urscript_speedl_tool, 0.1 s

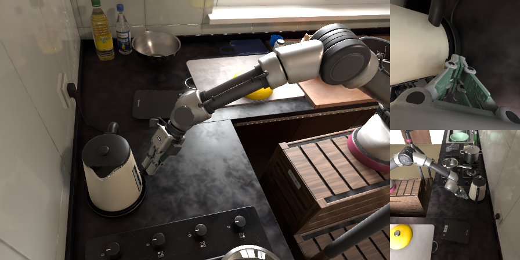R -82 708 461, -48 81 -33, 67 58 46, 0. Camera 763, 7 75 66, 100 -9 0

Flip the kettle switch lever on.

speedl(in_tool([-0.001, 0.003, -0.168, -0.02, 0.02, -0.01]), a=5)
rq_move(164)
